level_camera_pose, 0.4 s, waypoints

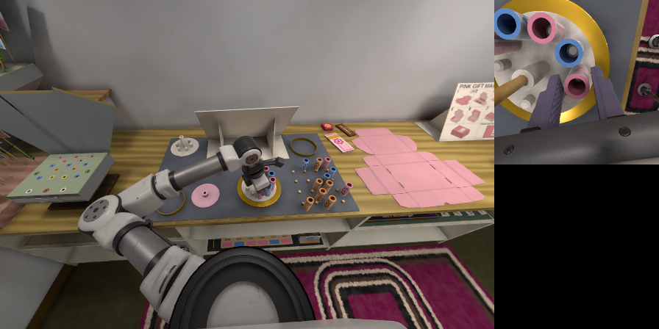R 54 527 351, 24 97 10, 37 0 -93, 32. Base. Head -3 48. Camera 615, 0 74 67, 100 0 0
R513632338524597510537500407032 B500500500 E500500

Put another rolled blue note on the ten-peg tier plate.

R516616338524597510537500407036
